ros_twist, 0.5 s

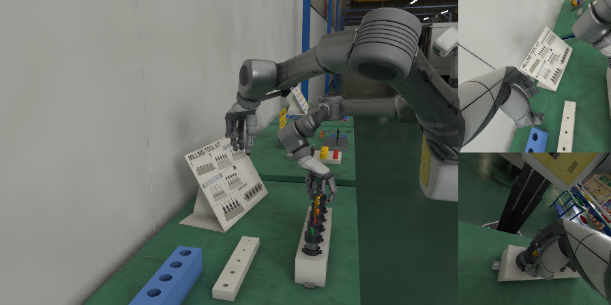R 434 -13 127, 0 0 -100, -94 33 0, 40, tips 14 22 134, 26 79 135, 7 77 135, -11 44 72. L 609 257 354, 0 0 -100, -73 68 0, 45, tips 14 -20 134, 26 -81 136, 7 -81 135, -11 -43 71. Base. Camera 240 1289 627, 36 -90 -25, -93 -37 -2

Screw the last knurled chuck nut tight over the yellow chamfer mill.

right_twist: {linear: {x: 0.000, y: 0.003, z: 0.001}, angular: {x: 0.00, y: 0.00, z: 0.71}}
right_gripper: {position: 0.018}
right_thumb: {thumb_x: 0.007, thumb_y: 0.066, thumb_z: -0.018}
right_index: {index_x: -0.004, index_y: -0.032, index_z: -0.008}
right_middle: {middle_x: -0.002, middle_y: -0.032, middle_z: -0.011}
right_ring: {ring_x: 0.000, ring_y: 0.000, ring_z: -0.006}
left_twist: {linear: {x: 0.000, y: 0.004, z: 0.000}, angular: {x: 0.00, y: 0.00, z: 0.00}}
left_gripper: {position: 0.045}
left_thumb: {thumb_x: 0.000, thumb_y: 0.000, thumb_z: 0.000}
left_index: {index_x: 0.000, index_y: 0.000, index_z: 0.000}
left_middle: {middle_x: 0.000, middle_y: 0.000, middle_z: 0.000}
left_ring: {ring_x: 0.000, ring_y: 0.000, ring_z: 0.000}
cmd_vel: {linear: {x: 0.000, y: 0.000}, angular: {z: -0.002}}
